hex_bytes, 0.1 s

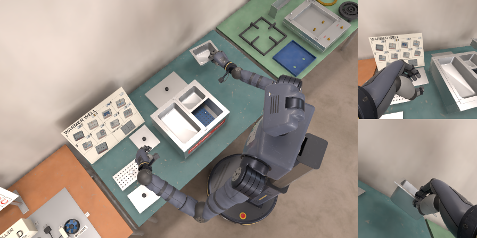R 125 1561 1056, -43 73 53, -47 -69 55, 0, tips 16 43 122, 19 56 125, 5 54 125, -13 55 120, -27 51 108. L -211 1454 424, 38 82 42, 74 0 -67, 24, tips 15 -27 124, 21 -67 125, 4 -66 125, -12 -67 122, -28 -69 109. Base. Camera 1737, -5 92 38, 100 5 0

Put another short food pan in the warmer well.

8987B770B8148037EBFFF800800800800800800800800800800800800800800800800800800800800800BE0800800800800800800800800800800800800800800800800800800
